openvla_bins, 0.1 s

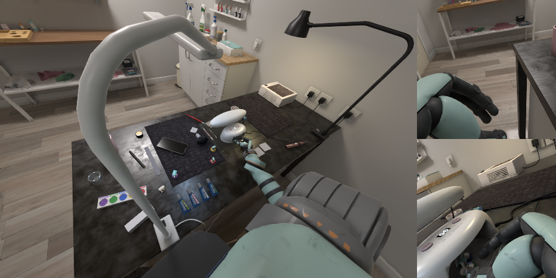R 162 3 767, -64 -36 68, 76 -43 49, 7, tips 13 25 105, 13 53 106, 5 37 62. L -505 291 288, 28 25 93, 76 53 -37, 17, tips 13 -24 104, 20 -54 105, 6 -54 106. Base. Head -40 41. Camera 579, 11 -66 -74

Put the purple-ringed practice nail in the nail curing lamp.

131 130 125 128 127 128 23 128 128 128 128 128 128 128 128 128 128 128 128 128 128 128 55 128 128 128 128 128 128 128 128 128 128 128 128 128 128
